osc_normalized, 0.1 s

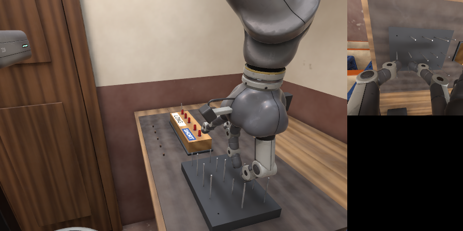R 617 -293 136, 0 13 -99, 2 99 13, 13, tips 0 -19 176, 30 124 157, 0 17 178, -30 125 157. Camera 399 -584 397, 24 89 -40, 96 -27 -3

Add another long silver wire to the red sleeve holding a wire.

[0.000, -0.027, -0.011, 0.000, 0.000, 0.000, 0.84, 0.000, 0.000, 0.000, 0.000, 0.000, 0.000, 0.000, 0.000, 0.000, 0.000, 0.000, 0.000]
